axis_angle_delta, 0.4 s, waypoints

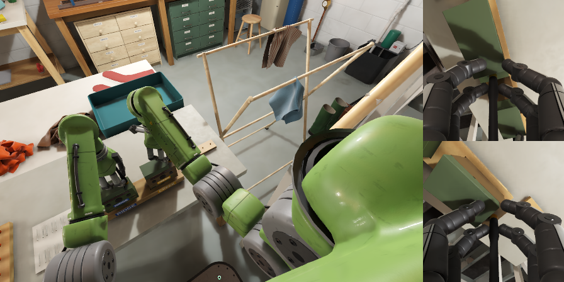R 549 -116 1007, 0 0 -100, 73 -69 0, 19, tips 19 -18 146, 18 17 146, -18 14 145, -18 -13 145. L 541 58 1006, 0 0 -100, 94 -33 0, 19, tips 18 18 147, 18 -17 147, -18 -13 145, -18 14 145. Base. Camera 98 -41 1620, 52 -34 -79, -54 -84 0

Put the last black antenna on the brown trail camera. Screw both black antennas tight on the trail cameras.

right position: 0.0 0.0 0.1; gripper: 2.4; thumb: 0.0 -0.2 0.0; index: 0.0 0.3 0.0; middle: 0.0 0.3 -0.1; ring: 0.0 -0.4 -0.1
left position: 0.0 0.0 0.1; rotation: -0.42 -0.89 -0.20 0.1; gripper: 2.4; thumb: 0.0 0.2 0.0; index: 0.0 -0.2 0.0; middle: 0.0 -0.3 -0.1; ring: 0.0 0.2 0.0
base: 0.0 0.0 0.0
